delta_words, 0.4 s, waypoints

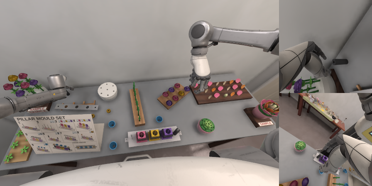R 277 443 355, 0 100 0, 11 0 -99, 58, tips 13 14 134, 26 88 136, 7 88 135, -11 44 71. L -592 676 519, -57 82 -6, 11 0 -99, 25, tips 14 -22 134, 16 -79 135, 6 -47 80, -11 -43 71. Base. Head -6 55. Camera 785, 0 82 57, 100 0 0

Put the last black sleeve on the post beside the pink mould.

R right 0 open 1t499499500i500500500r500500500 L right 5 down 41 away 4 tipaway 0t499500500i500500500m500500500r500500500 B500500500
